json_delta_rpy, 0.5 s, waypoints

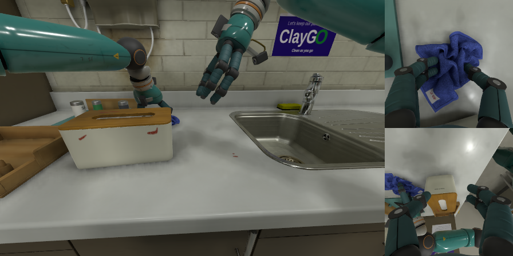R 496 -76 1026, -9 49 -87, -100 -5 7, 70, tips 0 -44 146, 12 43 147, -12 43 147. L 694 62 897, 46 -13 -88, -26 -97 1, 49, tips 0 37 146, 12 -29 146, -12 -30 146. Base. Head -7 24. Camera 200 -11 1072, 91 -11 -41, -12 -99 0

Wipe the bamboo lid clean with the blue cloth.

{"right": {"position": {"x": 0.0, "y": 0.0, "z": 0.1}, "grip": 0.56, "thumb": {"thumb_x": 0.0, "thumb_y": 0.2, "thumb_z": 0.0}, "index": {"index_x": 0.0, "index_y": 0.4, "index_z": 0.0}, "middle": {"middle_x": 0.0, "middle_y": 0.4, "middle_z": 0.0}}, "left": {"position": {"x": 0.0, "y": 0.6, "z": 1.5}, "grip": 0.25, "thumb": {"thumb_x": 0.0, "thumb_y": -9.2, "thumb_z": 0.1}, "index": {"index_x": 0.0, "index_y": 9.3, "index_z": 0.0}, "middle": {"middle_x": 0.0, "middle_y": 9.2, "middle_z": 0.0}}}
